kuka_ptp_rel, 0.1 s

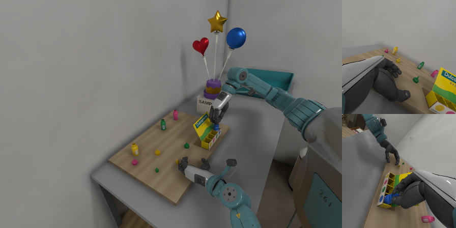R joints 143 118 -96 128 102 -84 -18, 351 -439 105, 7 -3 -100, 86 51 4, 4, tips 15 35 124, 24 54 125, 6 55 125. L joints 78 0 -85 92 7 -35 137, 489 -265 46, -13 -94 -33, -99 14 0, 52, tips 15 -13 124, 21 -80 125, 4 -80 125. Torso joints 174. Base. Camera 575 215 555, -2 -86 -51, -100 6 -7

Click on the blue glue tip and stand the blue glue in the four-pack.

R: GRIP(8.1)
R: SET_thumb({thumb_x 0.1, thumb_y -1.9, thumb_z 0.3})
R: SET_index({index_x -0.2, index_y 2.5, index_z 0.3})
R: SET_middle({middle_x 0.0, middle_y 2.2, middle_z 0.1})
L: GRIP(52.2)
